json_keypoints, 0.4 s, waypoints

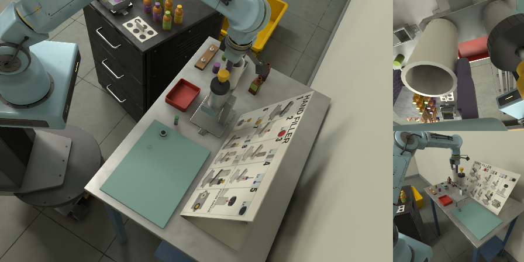R 679 -30 1037, 0 0 -100, -60 -80 -1, 67. Base. Camera 480 -621 1689, 13 50 -86, 99 -2 14
{"arm": {"points": [678.9, -30.1, 1156.7, 705.3, 5.0, 1036.9, 653.1, -64.1, 1036.4]}, "base": [0.0, 0.0, 0.000]}

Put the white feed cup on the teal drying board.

{"arm": {"points": [683.5, -31.0, 1156.5, 699.1, -2.4, 1036.7, 668.3, -58.1, 1036.3]}, "base": [-0.1, 0.1, 0.000]}
